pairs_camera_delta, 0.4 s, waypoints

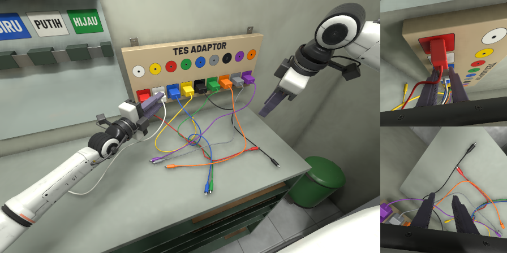R 246 -61 526, -10 47 88, -57 69 -44, 40. L -111 -103 612, 48 -60 64, 0 -73 -68, 23. Base. Head -22 43. Camera 501, 0 -73 -68

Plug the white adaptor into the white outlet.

R: position x=+0 y=+0 z=+2 rotation rx=-0.2 ry=+0.0 rz=-0.1 | L: position x=-6 y=-13 z=+13 rotation rx=-0.1 ry=-0.3 rz=-0.3 grip=-22 | base forward=+0 left=+0 turn_left=+0.0 | head pan=+0.8 tilt=+0.0
